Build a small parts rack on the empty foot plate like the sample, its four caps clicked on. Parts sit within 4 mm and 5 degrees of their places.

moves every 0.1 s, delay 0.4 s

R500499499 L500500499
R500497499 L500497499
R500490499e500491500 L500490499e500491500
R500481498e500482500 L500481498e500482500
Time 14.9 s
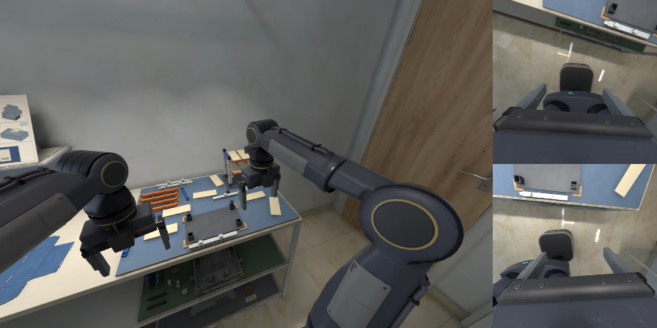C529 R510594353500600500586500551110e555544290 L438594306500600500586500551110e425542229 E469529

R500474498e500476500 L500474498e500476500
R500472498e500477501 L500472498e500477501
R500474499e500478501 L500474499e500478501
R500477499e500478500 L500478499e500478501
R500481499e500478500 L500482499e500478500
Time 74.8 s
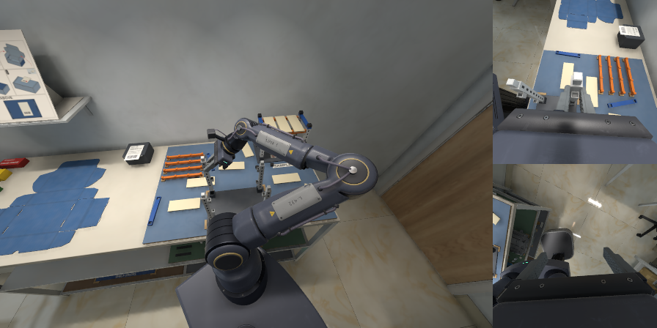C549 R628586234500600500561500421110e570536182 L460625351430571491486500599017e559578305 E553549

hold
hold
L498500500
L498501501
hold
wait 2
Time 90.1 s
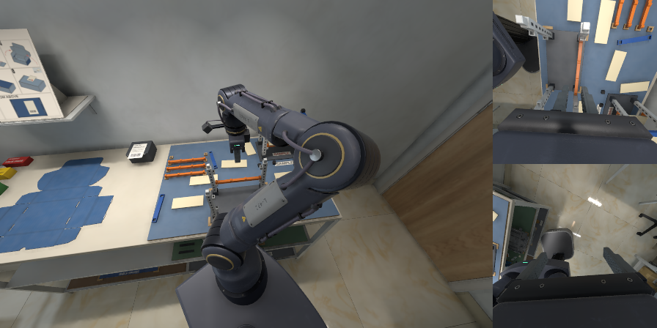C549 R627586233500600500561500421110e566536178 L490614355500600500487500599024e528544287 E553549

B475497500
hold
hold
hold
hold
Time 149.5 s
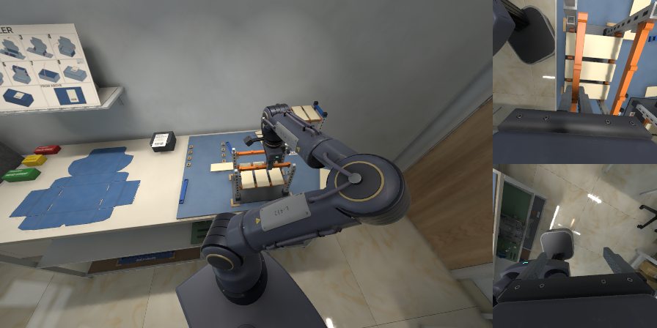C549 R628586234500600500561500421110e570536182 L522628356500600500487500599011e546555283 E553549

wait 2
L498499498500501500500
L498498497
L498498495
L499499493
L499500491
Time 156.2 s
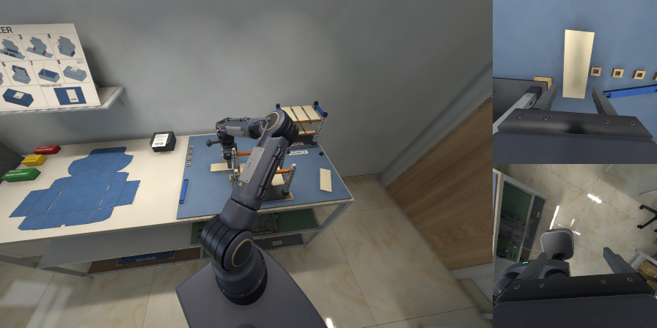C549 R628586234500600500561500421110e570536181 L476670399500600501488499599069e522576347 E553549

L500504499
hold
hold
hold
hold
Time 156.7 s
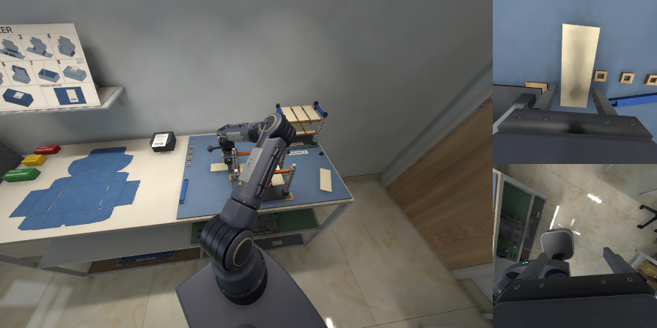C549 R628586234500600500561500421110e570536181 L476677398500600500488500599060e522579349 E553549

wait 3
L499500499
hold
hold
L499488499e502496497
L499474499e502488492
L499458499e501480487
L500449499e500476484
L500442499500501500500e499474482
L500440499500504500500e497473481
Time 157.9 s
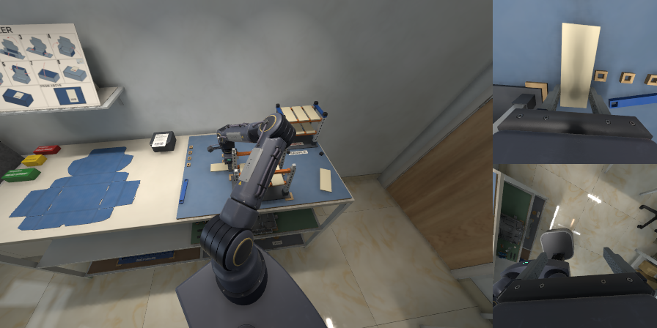C549 R628586234500600500561500421110e570536181 L476676398500600500488500599053e522578349 E553549

L499441498500512500500e493473481
L500444497500521500500e490472481
L502450494500528500500e489473479
L505454490500531500500
L508458484500533500500
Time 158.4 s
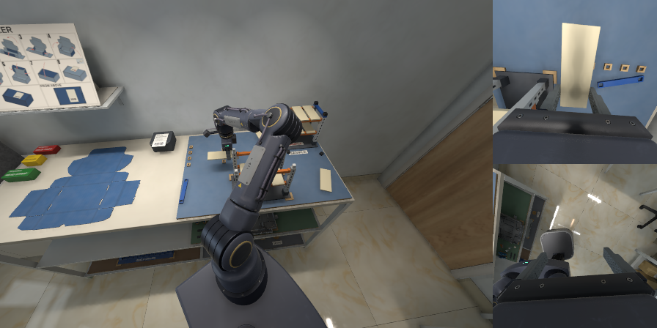C549 R628586234500600500561500421110e570536181 L476648398500600501492499600053e521563338 E553549

L511462478500533500500
L514468471500533501500
L518475466499533501500e496476458
L520484463499532500500e498480458
L521491461499532500500
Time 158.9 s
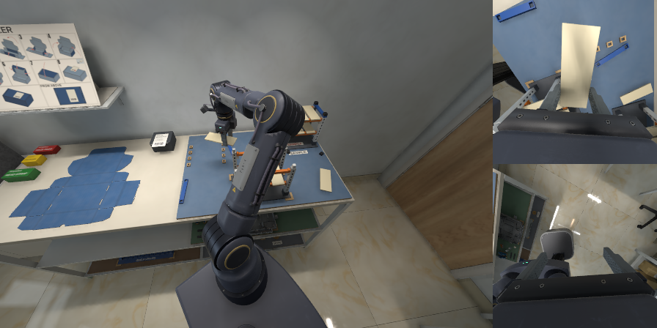C549 R628586234500600500561500421110e570536181 L479624394501600501542499591053e516548324 E553549

L521498459500532500500
L522501459500532500500
L523504457499529500500
L523507457499525501500
L518514465500515500500
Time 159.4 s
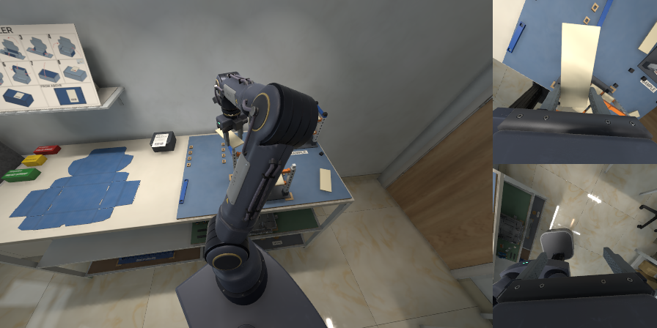C549 R628586234500600500561500421110e570536182 L489614376500600501585499552053e513537301 E553549

L513520475500507500500
L506522488
L501519496
L499511500
L499504500
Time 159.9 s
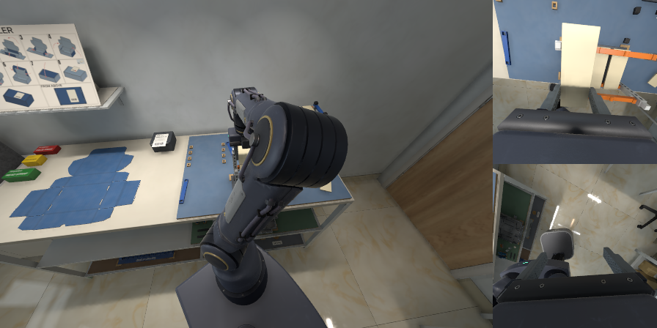C549 R628586234500600500561500421110e570536182 L499619357500600501599500513053e515536283 E553549

hold
hold
hold
hold
L498499500
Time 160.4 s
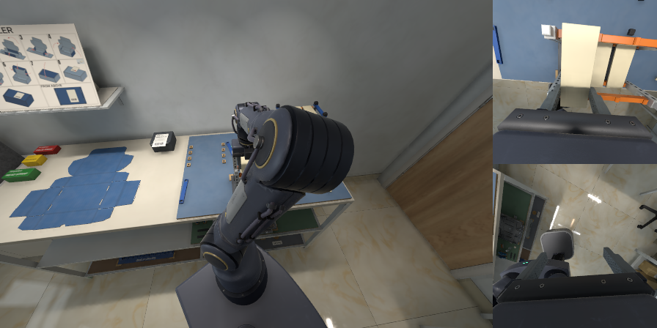C549 R628586234500600500561500421110e570536182 L501626355500600500599500513053e515536284 E553549

hold
hold
L499499500
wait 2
L500503500
L501505500500500499500
L500506500
L499506500
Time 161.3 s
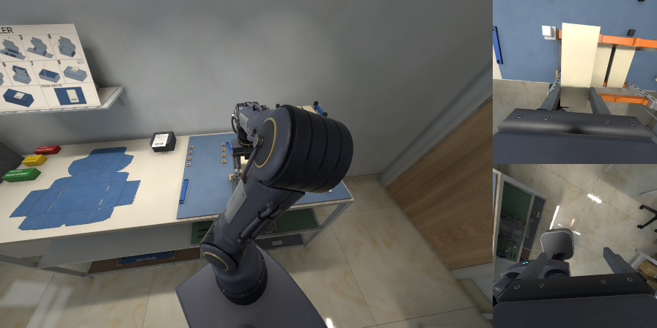C549 R628586234500600500561500421110e570536182 L500626355500600500599500513053e515536285 E553549

L499505499
L499504499
L499504500
L499504500
hold
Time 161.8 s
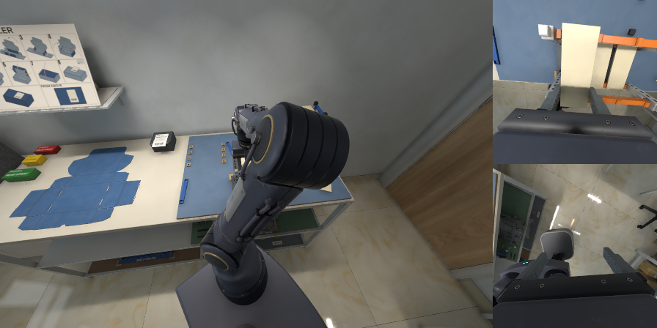C549 R628586234500600500561500421110e570536182 L501628355501600500599499513053e515536286 E553549

hold
hold
L499501499500500500510
L499501499500500500509
hold
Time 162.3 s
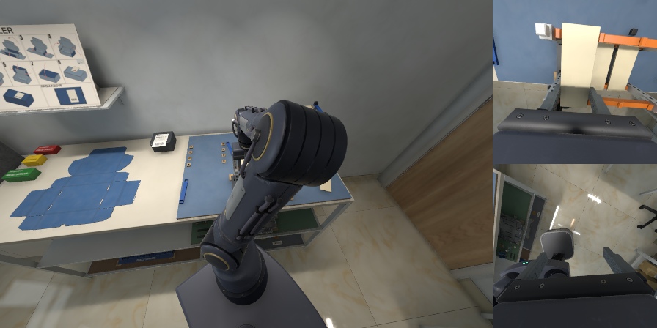C549 R628586234500600500561500421110e570536182 L501630355500600500599500513053e515536287 E553549

hold
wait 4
L499490500
L499480500500500499500
L500471500
L503469500500501500508
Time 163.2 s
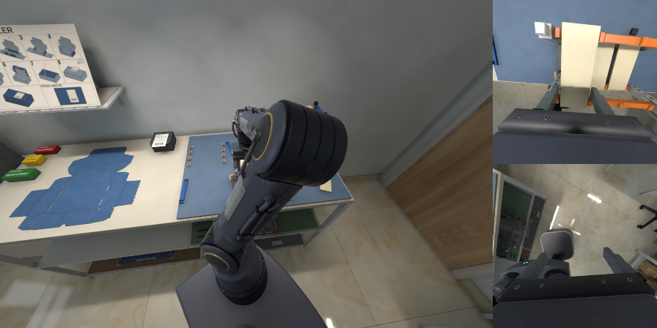C549 R628586234500600500561500421110e570536182 L501630355500600500599500513062e515536287 E553549

L512471502
L524476504500501500500
L540487507500502500500
L552498509500504500500
L558508510500506500500e522510509
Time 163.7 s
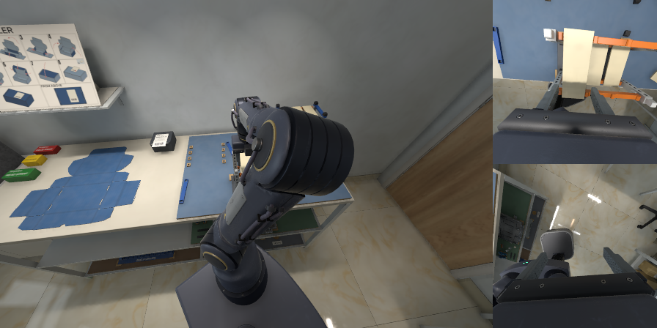C549 R628586234500600500561500421110e570536182 L502619355501600500599499512062e516536282 E553549

L559513510500507499500e524512511
L559517510500508499500e526514513
L558518510500508499500e527516514
L559519510500508499500e529519515
L557519510501508499500e528521515
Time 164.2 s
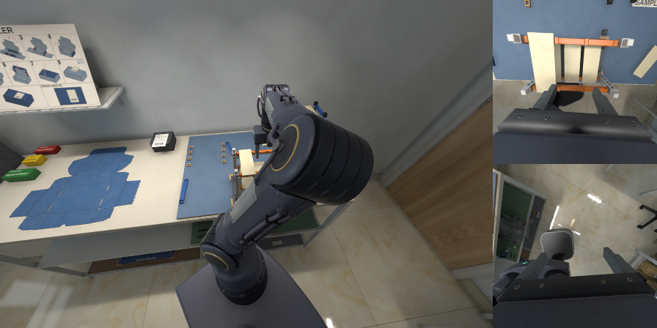C549 R628586234500600500561500421110e570536182 L526616360500600500600500506070e525540284 E553549

L559519510501509499500e529524516
L558518510500508500500
L558519510500508500500
L557521511500508499500
L554525510501508499500
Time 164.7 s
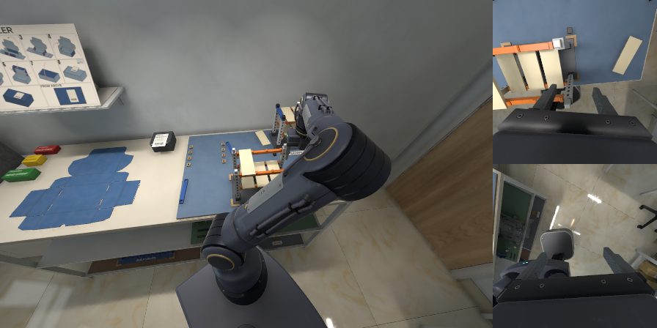C549 R628586234500600500561500421110e570536182 L556625365500600500600500491070e539550292 E553549

L551530510501507499500e525537520
L546538508501506499500e524541520
L538545507500504499500e520541520
L528552506e517540517
L519553505e514536513
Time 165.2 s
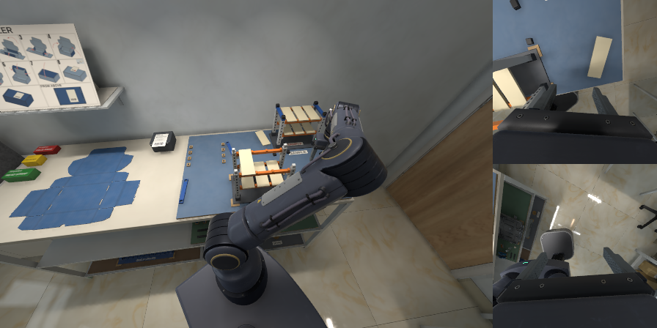C549 R628586234500600500561500421110e570536181 L585637370500600500597500477070e552566302 E553549

L509543503e509527507
L503529501
L500515500
hold
hold
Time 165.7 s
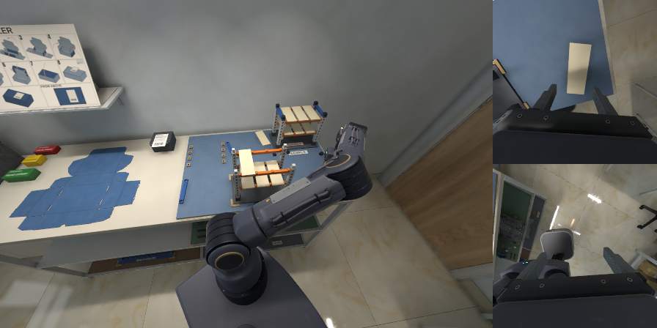C549 R628586234500600500561500421110e569536181 L602661373500600499596500473070e560585310 E553549

hold
L498506501500501500500
L498513502
L499518502
L499518501
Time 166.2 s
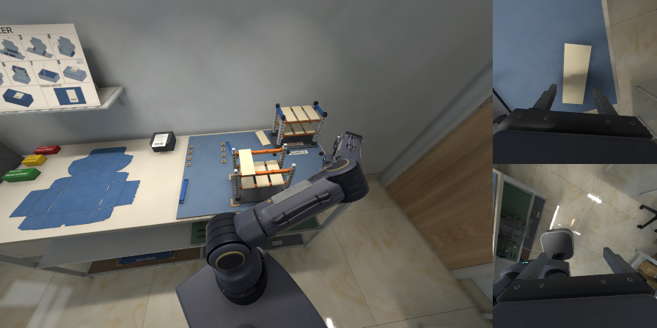C549 R628586234500600500561500421110e570536181 L602667373500600500596500473070e561586310 E553549

L499517500
L499513499500500500473
L499507500
L499503500
L499501500
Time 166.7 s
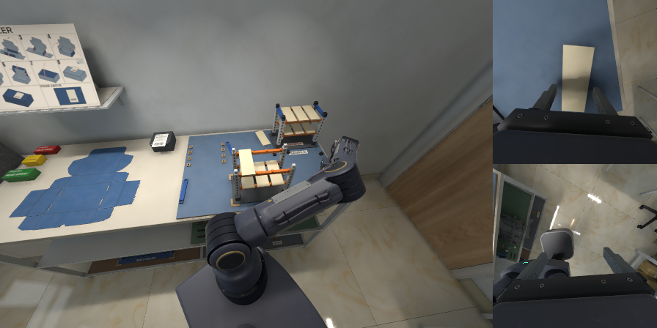C549 R628586234500600500561500421110e570536181 L602675374500600500596500472070e562591312 E553549

hold
hold
hold
hold
hold
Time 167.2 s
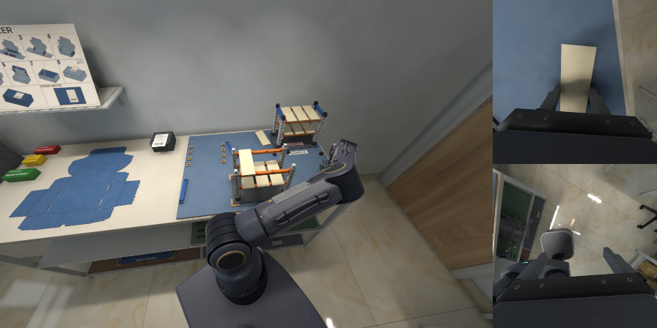C549 R628586234500600500561500421110e570536181 L602677374500600500596500472054e562592312 E553549

L499486499
L498471499
L498454500e493478494
L496444500e492476494
L491437499500498500500e489470493
L483438498500496500500e487467491
L473440497500494500500e484464488
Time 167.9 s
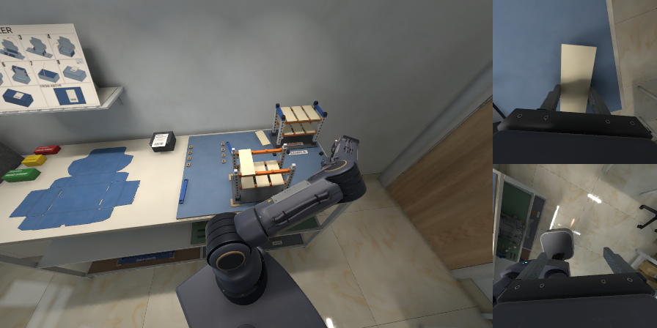C549 R628586234500600500561500421110e570536181 L602670374500600500596500472053e561589311 E553549

L465446496500492500500e482464486
L456452495500490500500e479463484
L449459494500489500500e477465483
L445465494500489501500e476468482
L441468493500489501500e475470483
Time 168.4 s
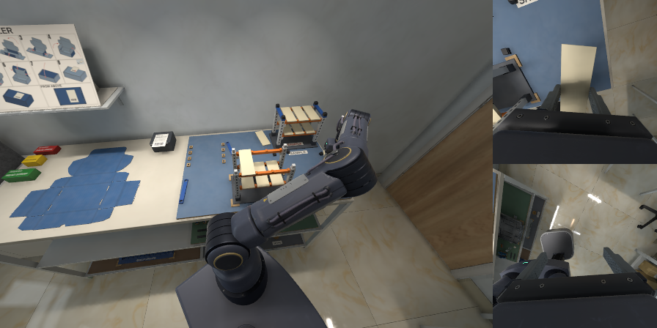C549 R628586233500600500561500421110e570536181 L592637373501600500598499480053e553569305 E553549

L439471493500490501500e474472484
L439474493500490500500e473475486
L439477494500490501500e473477487
L438481493500490501500e473480488
L445492494500493501500e478485491
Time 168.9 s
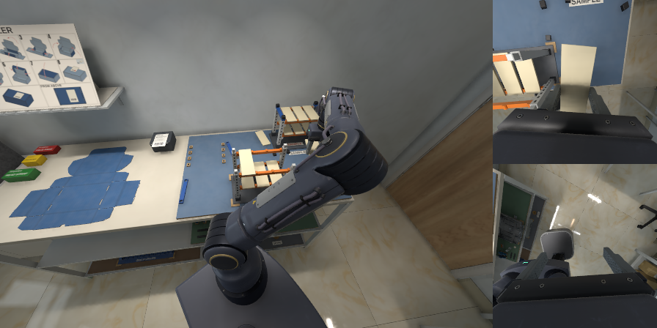C549 R628586234500600500561500421110e570536182 L564619369501600500600499499053e540551295 E553549

L454505495500496500500e484490495
L469520497
L483530498
L493530499500500501500
L498523500
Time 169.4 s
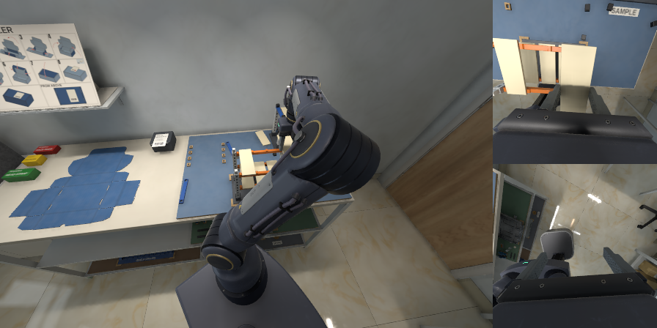C549 R628586234500600500561500421110e570536182 L536613366501600500599499513053e527542289 E553549

L499513500
hold
hold
hold
L500501500
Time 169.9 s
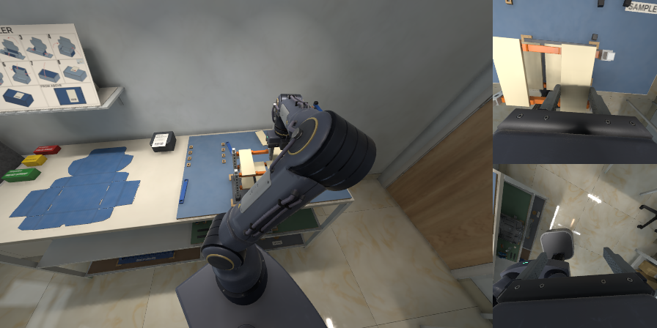C549 R628586234500600500561500421110e570536182 L532626366500600500599500513053e528542291 E553549

L501503500
L500504500
L500505500
L499505499
L499504499
L499503499
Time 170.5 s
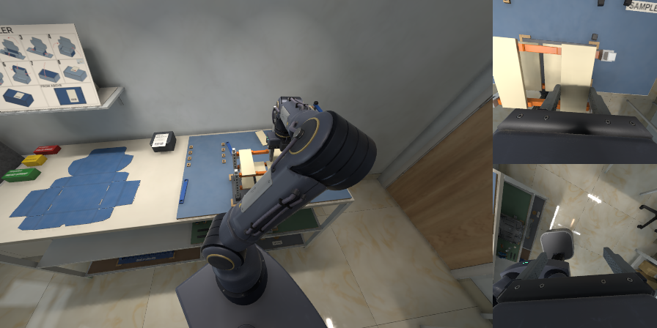C549 R628586234500600500561500421110e570536182 L533627366500600500599500513053e529543292 E553549

L499503500
L499502500
hold
hold
L499500500501501500510
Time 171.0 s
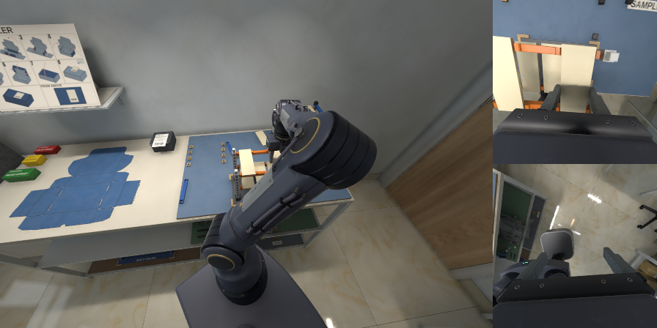C549 R628586234500600500561500421110e570536182 L533629366500600500599500513053e530543292 E553549

L499500500501501500509
L499500499500500500500
hold
L499500500
hold
hold
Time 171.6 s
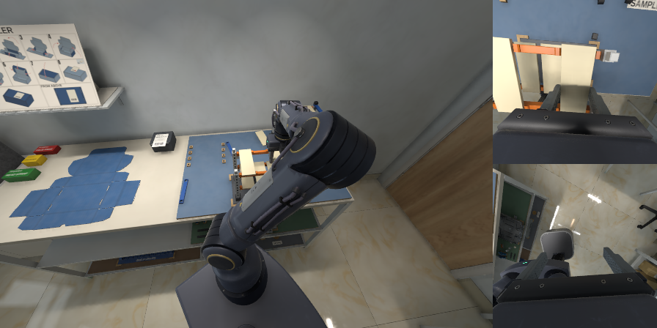C549 R628586234500600500561500421110e570536182 L533629366500600500599500512062e529543293 E553549

hold
L499491499
L499481499e497498494
L499470500e495496492
L499466500e493495493
L499468500e493495494
L498475499e495497496
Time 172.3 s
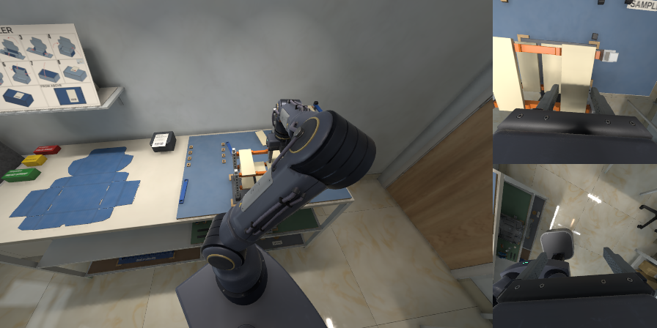C549 R628586234500600500561500421110e570536182 L533626366500600500599500513062e529543291 E553549

L498485499
hold
hold
hold
hold
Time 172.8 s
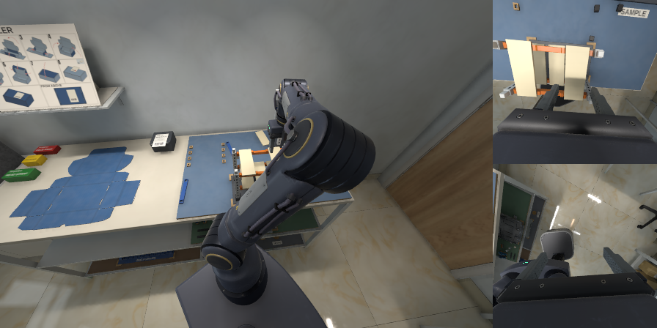C549 R628586234500600500561500421110e570536182 L532613366500600500599500512062e526541289 E553549

B501500500
B508500500
B521500500
B537500499
B550499499
B559499499
B562499499
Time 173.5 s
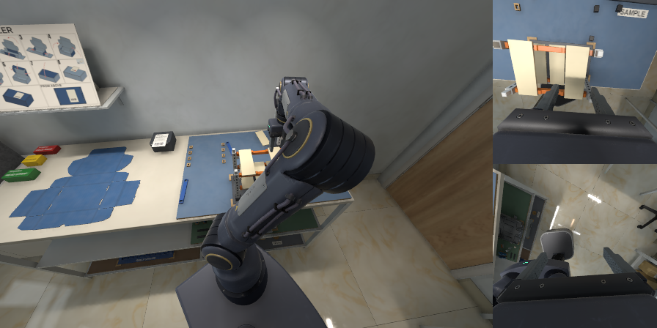C549 R628585234500600500561500421110e572536183 L533612366500600500599500513062e528541291 E553549

B560500499
B554500499
B543500500
B530499500
B514500500
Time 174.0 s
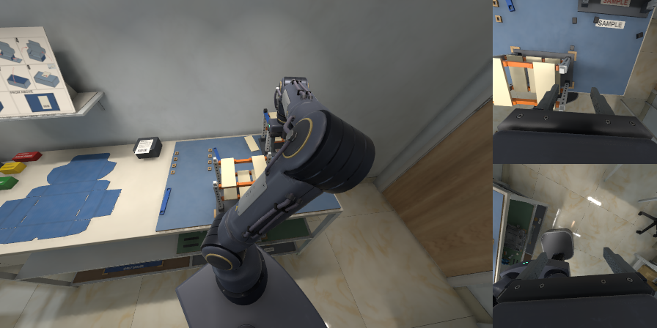C549 R628586234500600500561500421110e572536183 L532612366500600500599500513062e528541291 E553549

hold
hold
hold
hold
hold
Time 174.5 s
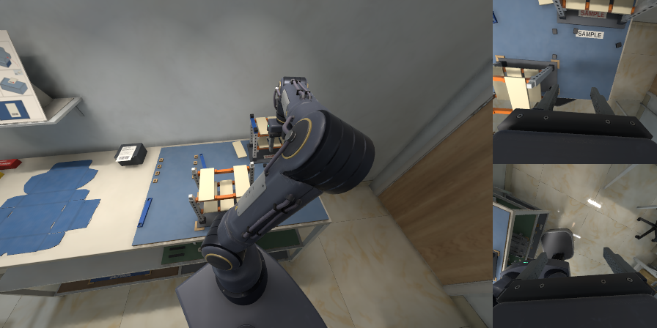C549 R627586233499600500561500421110e568536181 L532612365500600500599500513062e524540288 E553549

hold
hold
L488501505
L477504513500500500508
L463512522500499500500
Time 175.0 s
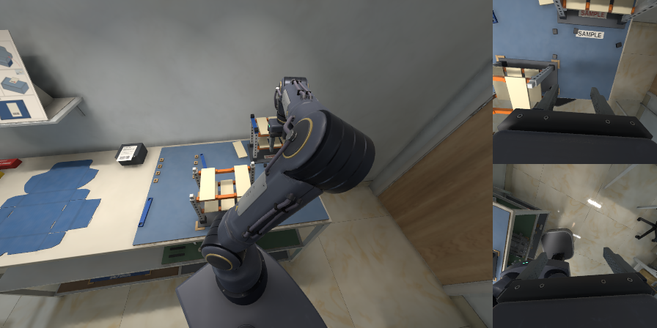C549 R628586234500600500561500421110e570536182 L532612366500600500599500513062e526541289 E553549

L455519526500498500500
L449525529500496500500e490504537
L450527530500496500500e492507540
L452528533500496500500e492511545
L455529537501495500500e492516548
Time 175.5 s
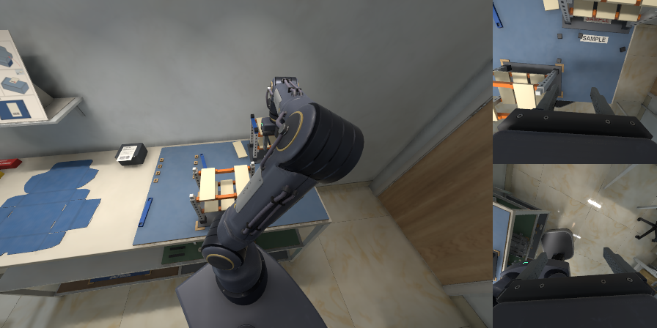C549 R628586234500600500561500421110e570536182 L522616372500600500599500513062e522540298 E553549

L461530542501495500500e494523551
L467529544501496500500e495529552
L471530549501495500500e495536555
L477529552501495500500
L483528554501496500500
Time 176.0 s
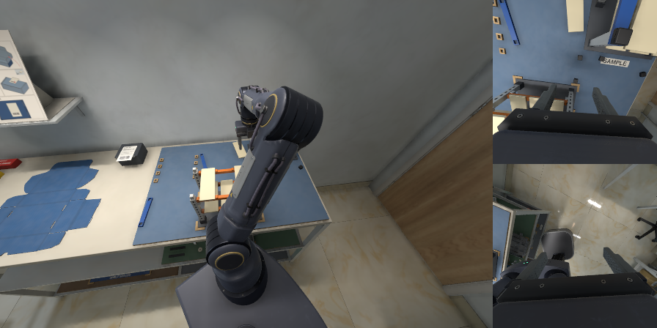C549 R628586234500600500561500421110e570536181 L498630389500600499598500521070e518547321 E553549

L487529555500496500500
L490529554500496500500
L491529552501496500500
L494523540
L497519528
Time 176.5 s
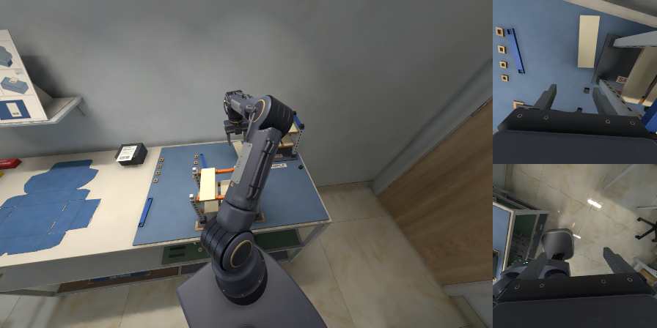C549 R628586234500600500561500421110e570536181 L486645415500600500596500528070e512568347 E553549

R500500498 L503518516
L508521508
L512521503
L513519501
L509511500
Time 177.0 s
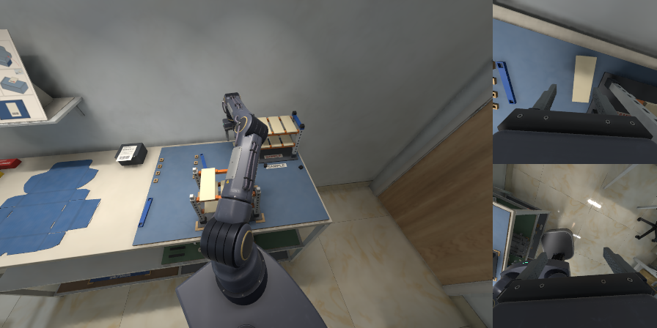C549 R628586233500600500561500421110e570536181 L482658436500600500595500532070e501590361 E553549

L503504499
hold
hold
hold
hold
